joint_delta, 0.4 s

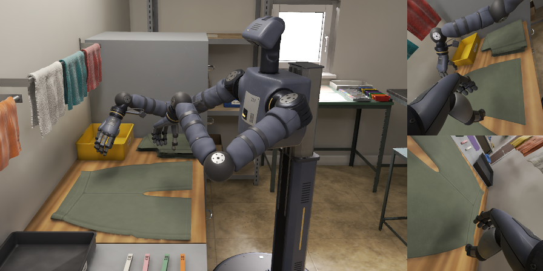R joints 47 41 -30 83 69 -73 -51, 641 -285 114, 27 -14 -95, 45 89 0, 54, tips 16 17 124, 21 89 126, 4 84 125, -12 85 122, -27 83 111. L joints 65 17 -61 113 64 -81 14, 425 -76 183, 0 0 -100, -34 94 0, 51, tips 15 -16 124, 21 -81 125, 4 -83 125, -12 -82 122, -27 -84 109. Torso joints 670. Base. Camera 777 1340 731, -31 -89 -33, -95 33 1

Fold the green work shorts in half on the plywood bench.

R527465490412505523419497t499497500i500491500m500495500r500494500l499500499 L484412443458490533440494t500495500i500503500m500503500r500504500l500502500
